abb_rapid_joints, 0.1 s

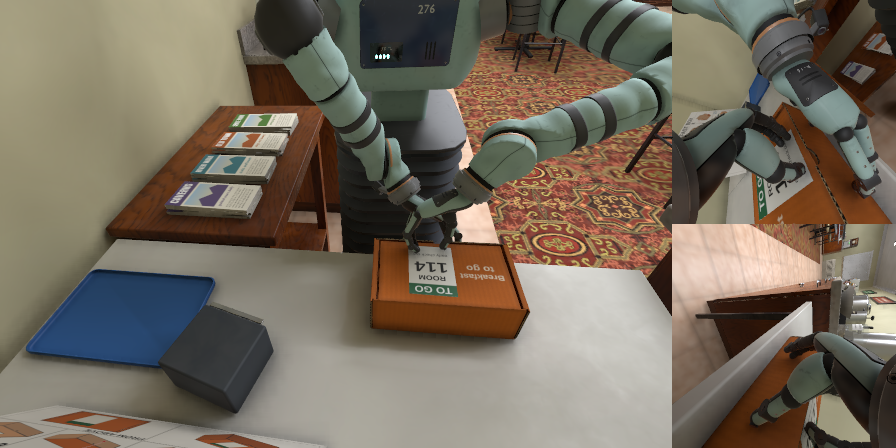R joints 107 15 -132 112 8 -54 98, 395 44 818, 59 -2 -81, -3 100 -5, 81, tips 13 -11 103, 18 89 104, 4 90 105. L joints 74 51 -85 111 78 -39 1, 429 36 870, 21 -1 -98, -4 100 -2, 35, tips 13 -15 104, 18 -63 105, 4 -63 105. Torso joints 260. Base. Camera 894 -72 1324, -75 -9 -66, -7 100 -6
T_ROB_R: MoveAbsJ [106.8,15.1,-132.1,112.1,8.1,-54.0,97.9], vmax, fine, tool0;
T_ROB_R: g_MoveTo 80.6;
T_ROB_R: Set_thumb [12.8,-10.8,103.1];
T_ROB_R: Set_index [18.3,89.3,104.0];
T_ROB_R: Set_middle [3.6,89.7,104.7];
T_ROB_L: MoveAbsJ [73.8,51.2,-84.7,111.4,77.6,-38.9,0.6], vmax, fine, tool0;
T_ROB_L: g_MoveTo 35.4;
T_ROB_L: Set_thumb [13.2,-15.1,104.2];
T_ROB_L: Set_index [18.0,-63.1,105.2];
T_ROB_L: Set_middle [3.6,-63.2,105.1];
Set_torso [260.1];
Set_base [0.0,0.0,0.0];

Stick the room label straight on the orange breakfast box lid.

T_ROB_R: MoveAbsJ [106.8,15.1,-132.1,112.0,8.0,-53.9,97.9], vmax, fine, tool0;
T_ROB_R: Set_thumb [12.6,-10.5,102.7];
T_ROB_R: Set_middle [3.6,89.9,104.7];
T_ROB_L: MoveAbsJ [73.3,51.0,-84.9,111.0,77.3,-38.6,0.3], vmax, fine, tool0;
T_ROB_L: g_MoveTo 35.3;
T_ROB_L: Set_thumb [16.2,-15.1,105.1];
T_ROB_L: Set_index [18.4,-62.9,105.4];
T_ROB_L: Set_middle [3.7,-63.6,105.1];
